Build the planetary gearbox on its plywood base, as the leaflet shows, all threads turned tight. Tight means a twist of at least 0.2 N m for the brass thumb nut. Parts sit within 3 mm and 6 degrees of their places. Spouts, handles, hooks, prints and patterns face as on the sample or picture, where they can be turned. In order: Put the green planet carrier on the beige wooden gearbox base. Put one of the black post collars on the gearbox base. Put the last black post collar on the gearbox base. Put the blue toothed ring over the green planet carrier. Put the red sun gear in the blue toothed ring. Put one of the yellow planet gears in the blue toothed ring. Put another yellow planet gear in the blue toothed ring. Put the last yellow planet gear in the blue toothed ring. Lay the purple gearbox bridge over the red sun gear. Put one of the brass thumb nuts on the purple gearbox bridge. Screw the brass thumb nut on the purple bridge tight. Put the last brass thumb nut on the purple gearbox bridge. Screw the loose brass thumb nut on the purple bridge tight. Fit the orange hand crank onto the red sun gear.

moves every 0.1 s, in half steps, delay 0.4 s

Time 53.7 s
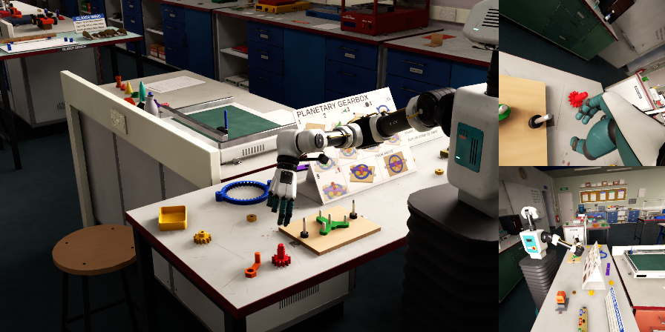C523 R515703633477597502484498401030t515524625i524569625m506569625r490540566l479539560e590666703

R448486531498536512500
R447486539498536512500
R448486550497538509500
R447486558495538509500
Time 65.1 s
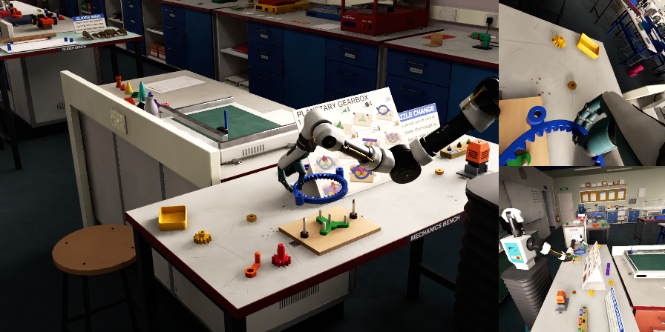C523 R529697672518598505403517518009t514532624i523556625m505556625r490543556l478542551e615683679

hold
hold
R508494484499504502500
R515494467496510505500
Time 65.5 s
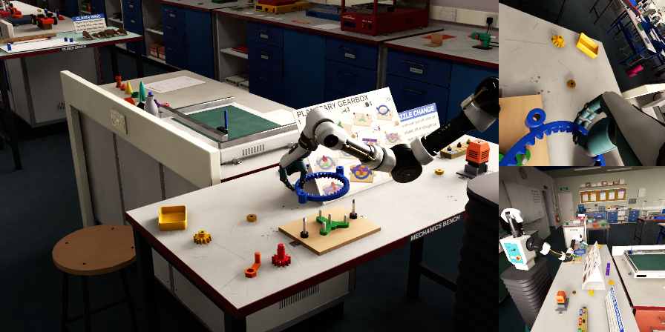C523 R530697672518598505403516518009t513532624i523555625m507557625r490543556l478542551e615683679

R523494451495514509500
R523494442494516511500
R523494444495516509500
R519496454497514508500
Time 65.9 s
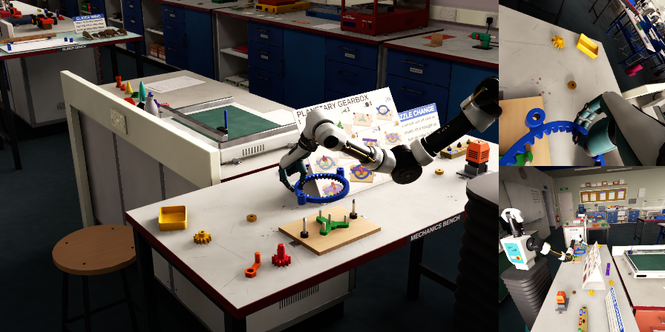C523 R531697669516599504403515521009t514532624i523556625m506557625r490543556l478542551e616684677

R515496467498510506500
R510496476499508504500
hold
R504494495
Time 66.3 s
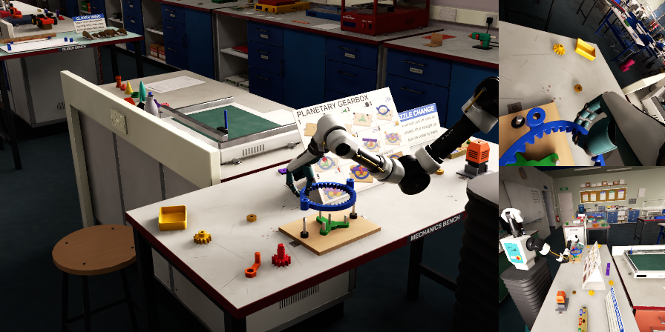C523 R535697658509600499405509531009t514532624i523556625m506557625r490543556l478542551e619690667

R503494499498500499500
hold
hold
R502504501
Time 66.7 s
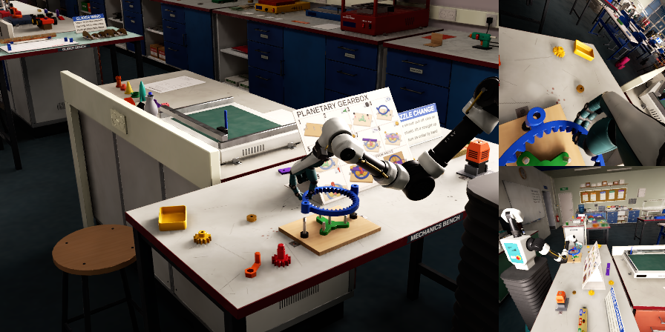C523 R536697655507600498406507534009t514532624i523555625m506557625r490543556l478542551e620691664

R502512501499502497500
R502516501497504495500
R502514501
R502508501499502497500
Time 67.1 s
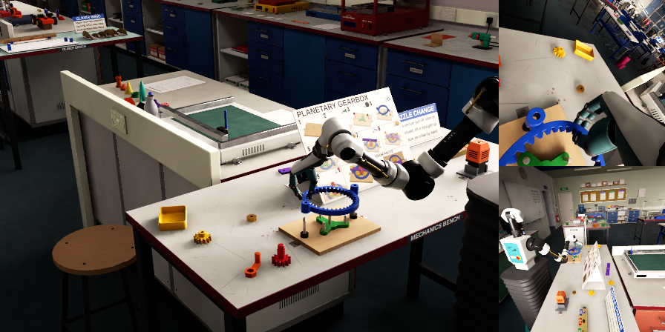C523 R535697655507600498406507534009t514532624i523556625m506557625r490543556l478542551e620691664

R503500499
hold
hold
hold
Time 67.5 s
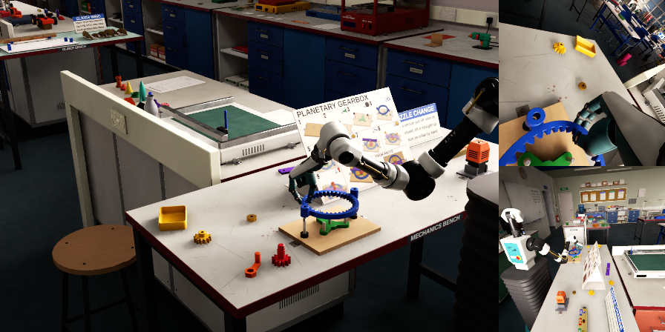C523 R535701655509600496407510536009t514532624i523555625m506557625r490543556l478542551e621691665

R503498499
R503502499
R504506499501500503500
R505508497502500507500
R505504497
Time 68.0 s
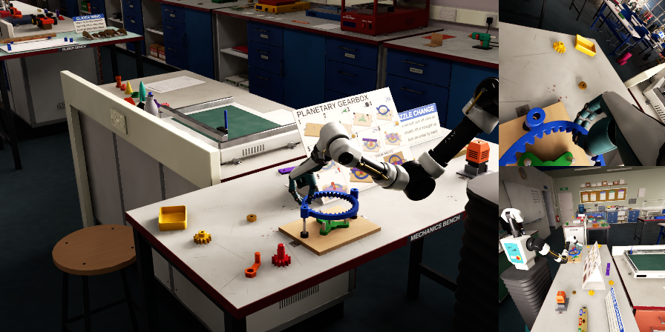C523 R535701655509600496407510536009t514532624i523556625m506557625r490543556l478542551e621691665

R503498499501500503500
hold
hold
hold
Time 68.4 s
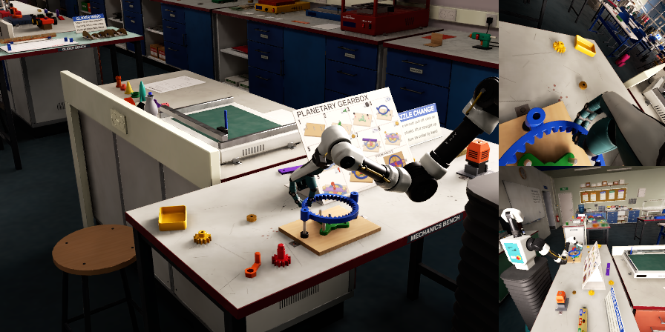C523 R535703655506600497407506536009t514532624i523555625m506556625r490543556l478542551e623693665

R504498499500500500500
R504502499501500504500
R505506497502500507500
R505508497504500508500
R503508497502500507500
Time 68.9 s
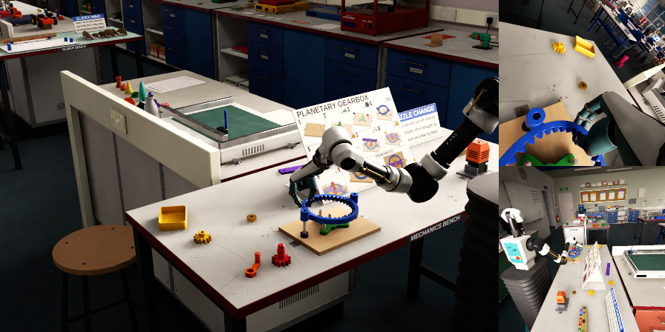C523 R535703655505600497407506536009t514532624i523556625m506557625r490543556l478542551e624693665

R503508499
R502506501
R502506501
R503508499
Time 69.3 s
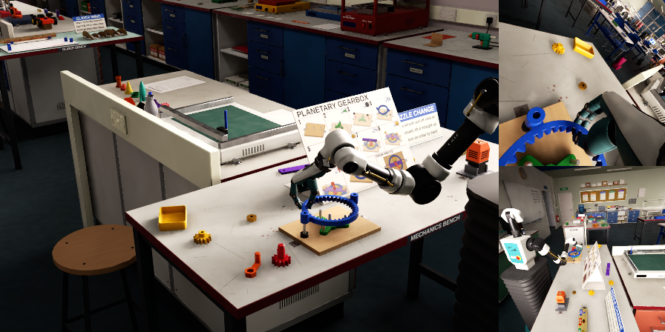C523 R536706655500600499407501536009t514532624i523556625m506557625r490543556l478542551e627695665

R503508499
R503508499
R503508499
R503506499
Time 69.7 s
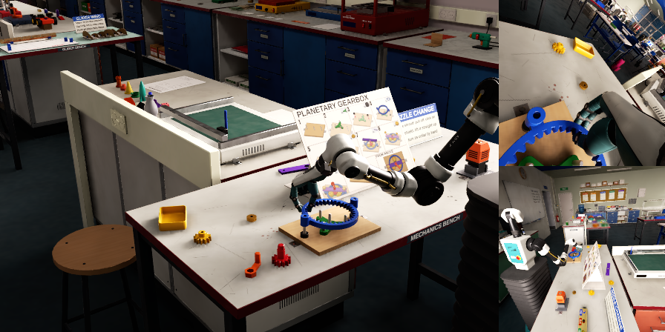C523 R536708655500600499407500536009t514532624i523556625m506557625r490543556l478542551e628696665

R503506499
R503506499
R503508499
R503508499
